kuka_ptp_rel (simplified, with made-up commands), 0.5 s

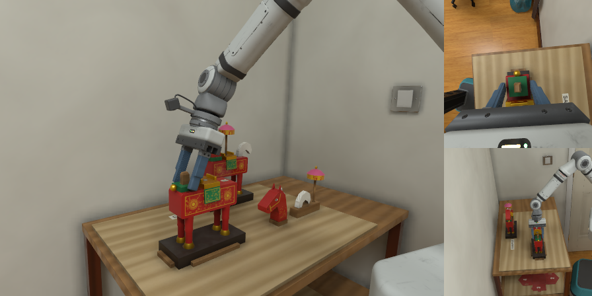R joints -32 32 102 30 44 -97, 493 360 1000, -11 35 -93, 96 28 0, 52. Torso joints 554. Camera -80 515 1177, 91 -38 -17, -38 -92 2

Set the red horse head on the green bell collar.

PTP_REL {A1 3.14, A2 -3.98, A3 -0.06, A4 -2.66, A5 4.71, A6 0.36}
GRIP(49.4)
